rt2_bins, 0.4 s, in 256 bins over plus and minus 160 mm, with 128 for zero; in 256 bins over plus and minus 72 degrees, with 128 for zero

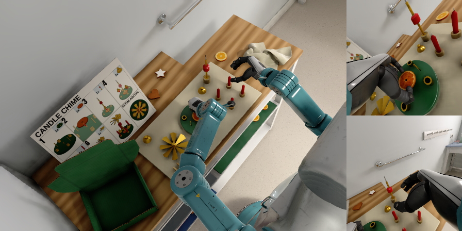R 525 -222 1045, 62 45 -64, 59 -81 0, 44, tips 15 17 124, 24 76 125, 6 76 125. L 555 -52 906, 0 0 -100, -100 8 0, 29, tips 15 -15 113, 16 -75 113, 6 -44 63. Base. Camera 117 328 2027, 40 -24 -88, -69 -72 -12

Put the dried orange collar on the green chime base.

0 128 128 128 128 128 128 137 128 128 128 128 128 128 128 128 128 130 129 123 128 128 128 217 128 128 128 128 128 128 128 128 128 128 128 128
